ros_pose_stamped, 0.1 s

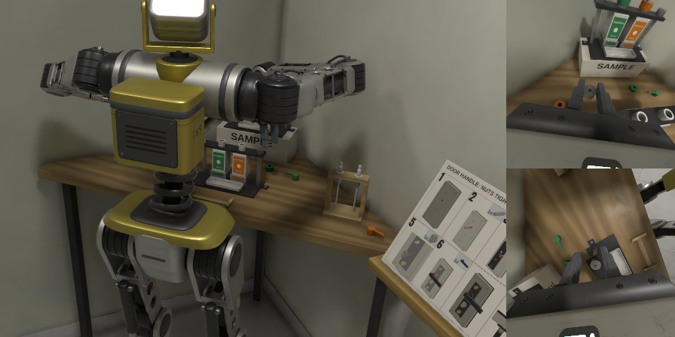R 442 -108 167, -5 -15 -99, -94 34 0, 36. L 512 154 163, 82 -24 -51, -28 -96 0, 22. Base. Camera -1036 -500 848, 85 26 -45, 31 -95 5
right_pose: {position: {x: 0.4424, y: -0.1080, z: 0.1668}, orientation: {x: 0.573, y: -0.816, z: 0.046, w: 0.062}}
right_gripper: {position: 0.0360}
left_pose: {position: {x: 0.5117, y: 0.1539, z: 0.1630}, orientation: {x: 0.862, y: -0.123, z: 0.488, w: 0.070}}
left_gripper: {position: 0.0221}
base: {forward: 0.0000, left: 0.0000, turn_left: 0.000}

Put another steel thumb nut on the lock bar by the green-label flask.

right_pose: {position: {x: 0.4329, y: -0.1437, z: 0.1715}, orientation: {x: 0.622, y: -0.773, z: 0.079, w: 0.097}}
left_pose: {position: {x: 0.4766, y: 0.1238, z: 0.1759}, orientation: {x: 0.860, y: -0.122, z: 0.491, w: 0.072}}
left_gripper: {position: 0.0002}
base: {forward: 0.0000, left: -0.0001, turn_left: 0.000}
